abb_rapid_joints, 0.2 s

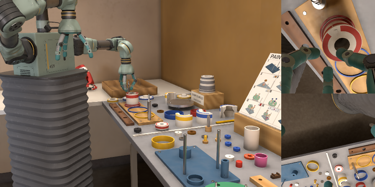R joints 118 41 -78 122 -102 130 130, 341 -171 370, 0 0 -100, 0 100 0, 142, tips 0 -82 147, 71 41 147, -71 41 147. L joints 80 82 -84 140 -130 108 69, 298 362 125, 0 2 -100, 70 71 2, 31, tips 0 23 147, 21 -12 147, -20 -12 147. Torso joints 381. Base. Camera 1186 -1165 473, -45 87 -21, 89 46 -2
T_ROB_R: MoveAbsJ [117.7,41.4,-78.1,121.6,-102.4,129.7,129.7], vmax, fine, tool0;
T_ROB_R: g_MoveTo 142.1;
T_ROB_R: Set_thumb [0.0,-81.8,146.7];
T_ROB_R: Set_index [70.7,40.8,146.7];
T_ROB_R: Set_middle [-70.7,40.8,146.7];
T_ROB_L: MoveAbsJ [79.8,82.2,-84.3,139.6,-129.6,107.9,68.5], vmax, fine, tool0;
T_ROB_L: g_MoveTo 31.3;
T_ROB_L: Set_thumb [0.0,23.5,146.8];
T_ROB_L: Set_index [20.8,-11.6,147.0];
T_ROB_L: Set_middle [-20.5,-11.9,146.8];
Set_torso [380.9];
Set_base [0.0,0.0,0.0];

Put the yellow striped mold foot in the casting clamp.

T_ROB_R: Set_index [70.7,40.8,146.8];
T_ROB_L: MoveAbsJ [80.6,82.4,-83.4,139.2,-128.1,108.6,67.5], vmax, fine, tool0;
T_ROB_L: Set_thumb [0.0,23.7,147.4];
T_ROB_L: Set_index [20.8,-11.7,147.0];
T_ROB_L: Set_middle [-20.5,-11.5,146.9];
Set_base [0.0,-0.1,0.0];
